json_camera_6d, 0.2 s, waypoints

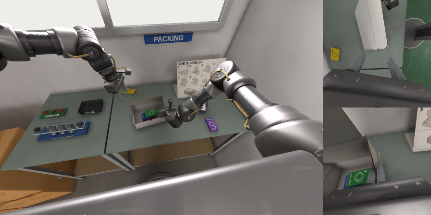R 8 -12 767, -29 -37 88, 95 -26 20, 2. L -208 -68 597, 19 58 79, -11 81 -57, 64. Base. Head -10 52. Camera 713, 0 -61 -79
{"right": {"position": [0.008, -0.012, 0.767], "rotation": [-0.152, -0.892, -0.427, 0.946, -0.257, 0.199], "gripper": 0.002}, "left": {"position": [-0.208, -0.068, 0.597], "rotation": [0.977, -0.020, -0.214, -0.109, 0.814, -0.571], "gripper": 0.064}, "base": [0.000, 0.000, 0.000], "head": [-0.176, 0.909]}

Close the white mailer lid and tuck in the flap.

{"right": {"position": [0.007, -0.012, 0.767], "rotation": [-0.148, -0.893, -0.426, 0.946, -0.254, 0.204], "gripper": 0.000}, "left": {"position": [-0.170, -0.078, 0.617], "rotation": [0.921, -0.324, -0.215, 0.100, 0.732, -0.674], "gripper": 0.071}, "base": [0.000, 0.000, -0.001], "head": [-0.176, 0.909]}
